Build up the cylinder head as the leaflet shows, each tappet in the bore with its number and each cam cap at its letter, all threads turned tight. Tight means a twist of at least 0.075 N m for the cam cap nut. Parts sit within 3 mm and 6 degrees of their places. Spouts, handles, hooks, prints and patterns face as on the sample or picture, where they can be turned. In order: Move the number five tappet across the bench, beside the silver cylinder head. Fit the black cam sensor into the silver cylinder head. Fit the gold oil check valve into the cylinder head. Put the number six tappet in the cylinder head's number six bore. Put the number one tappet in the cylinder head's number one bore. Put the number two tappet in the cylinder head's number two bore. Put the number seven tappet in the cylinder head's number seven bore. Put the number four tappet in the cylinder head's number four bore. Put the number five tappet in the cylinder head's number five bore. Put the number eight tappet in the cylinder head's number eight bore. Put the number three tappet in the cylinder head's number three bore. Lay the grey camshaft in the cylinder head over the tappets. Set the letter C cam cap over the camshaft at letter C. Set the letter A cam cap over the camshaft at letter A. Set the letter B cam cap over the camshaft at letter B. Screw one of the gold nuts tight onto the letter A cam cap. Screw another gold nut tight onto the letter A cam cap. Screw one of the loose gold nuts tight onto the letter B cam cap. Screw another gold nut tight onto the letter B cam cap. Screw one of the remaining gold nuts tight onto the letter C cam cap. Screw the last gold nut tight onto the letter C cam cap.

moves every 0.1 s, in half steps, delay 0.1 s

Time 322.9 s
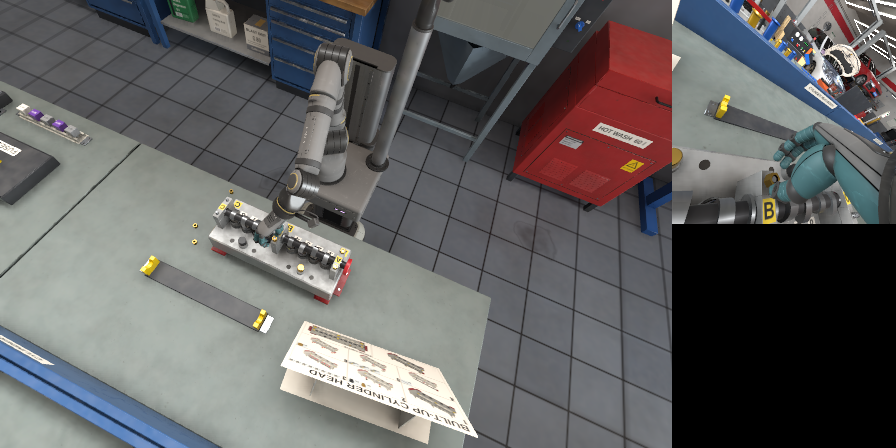C560 R474704346500600500413500451022t509520605i520554605m505554605e510625431

R527500535
R497498561t501502500
R467500560
R446502543t499500500m498493498
R445502509i499499500m499491498
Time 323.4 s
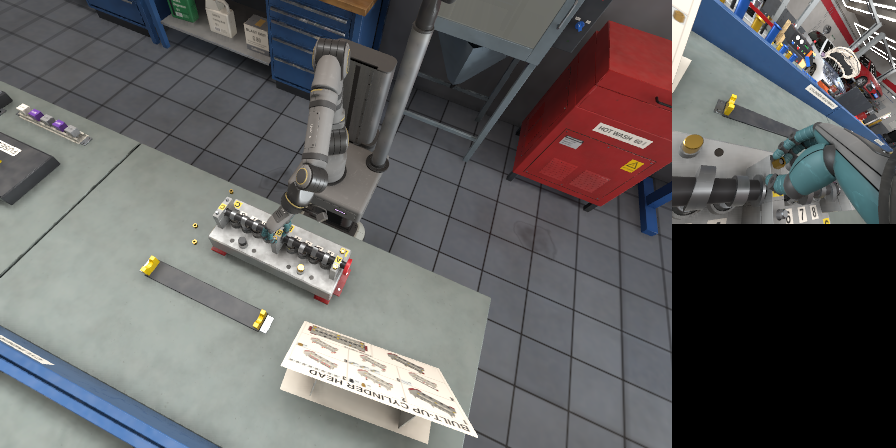C560 R475704353500600500413499450021t513524605i523559606m506558606e508626440

R458500476
R501500443m500499500
R532502438m500501500
R551500458
R560500476t512502501
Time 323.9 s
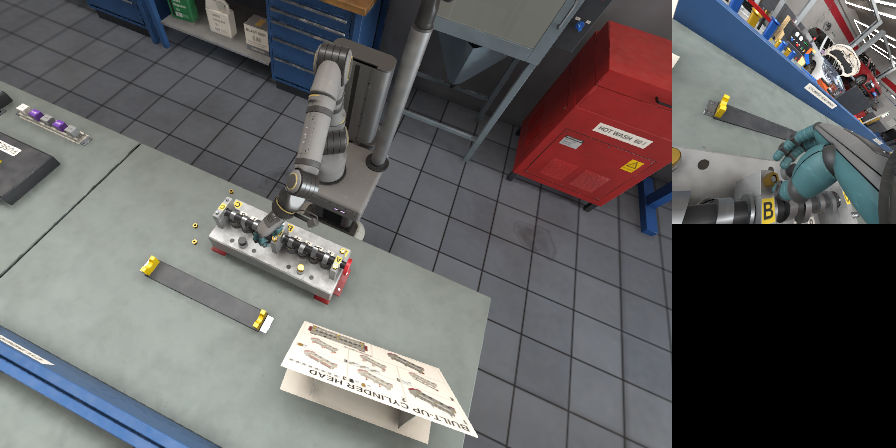C560 R474704347500600500413500451021t501520604i520554605m505554605e510625432

R552500494t516504501
R531500513t504502500
R513500519
R500500518t498500500
R491500518
